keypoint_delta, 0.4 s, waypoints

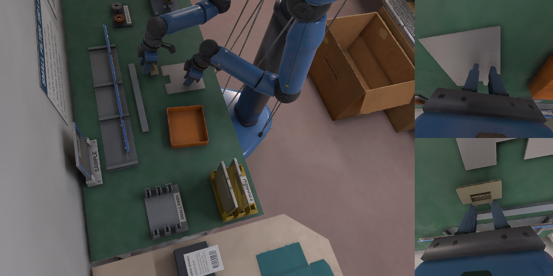R -148 1044 797, -25 96 -7, 29 0 -96, 35. L 37 1050 748, -30 95 4, -8 2 -100, 24. Base. Camera 1082, 11 90 41, 99 -12 0

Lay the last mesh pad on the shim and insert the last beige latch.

R524513447502500493499500504 L553512510464486516478488513 B500500500
